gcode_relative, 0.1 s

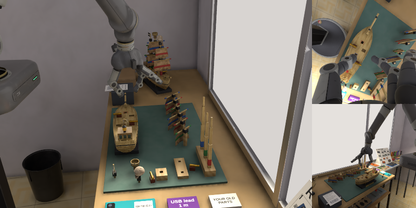R 446 253 213, -4 18 -98, 85 53 6, 41, tips 0 -33 176, 30 119 162, 0 31 178, -30 124 157. Base. Camera 598 -830 668, -4 90 -43, 100 3 -3

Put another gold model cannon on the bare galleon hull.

G91 G1 X7.2 Y-22.2 Z-1.0 A1.0 B0.8 C4.9 S41.9
